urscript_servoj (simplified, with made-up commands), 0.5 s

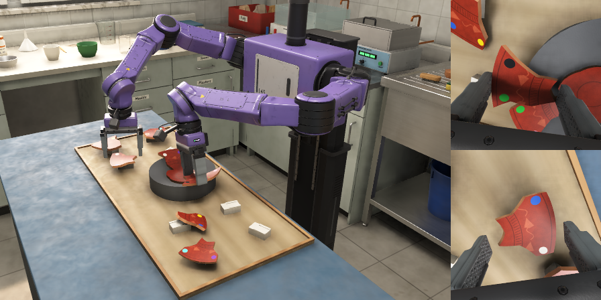R joints 114 26 52 78 92 83 -48, 594 -176 58, 3 -2 -100, 90 -43 4, 94. L joints 95 27 85 92 -51 -122 -84, 518 112 79, 4 24 -97, -17 -96 -24, 83. Torso joints 720. Base. Camera 1079 984 672, -54 -71 -44, -80 60 1
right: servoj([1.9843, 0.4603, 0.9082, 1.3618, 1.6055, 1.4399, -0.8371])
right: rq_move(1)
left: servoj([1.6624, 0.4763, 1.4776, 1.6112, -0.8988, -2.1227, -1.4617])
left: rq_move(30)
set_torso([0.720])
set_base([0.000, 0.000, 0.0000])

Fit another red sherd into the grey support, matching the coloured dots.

right: servoj([1.9515, 0.4652, 0.9030, 1.3649, 1.5955, 1.4025, -0.8173])
left: servoj([1.6442, 0.4725, 1.4689, 1.6214, -0.9293, -2.0979, -1.4599])
left: rq_move(47)
set_base([0.000, 0.000, -0.0004])
